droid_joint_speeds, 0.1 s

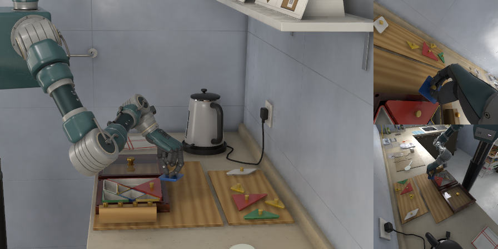R joints 18 40 -49 121 -1 -101 86, 438 -174 108, 2 -5 -100, 79 -61 5, 5, tips 15 36 124, 24 57 125, 6 53 125, -10 42 56, -22 41 51. Torso joints 817. Base. Camera -150 -1790 744, 35 90 -27, 93 -36 2

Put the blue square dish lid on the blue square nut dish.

[-0.48, -0.01, -0.20, 0.50, -0.48, -0.63, 0.54, 1.00, 0.000, 0.000, 0.000, 0.000, 0.000, 0.000, 0.000, 0.000, 0.000, 0.000, 0.000, 0.000, 0.000, 0.000, 0.000, -0.002, 0.000, 0.000, 0.00]
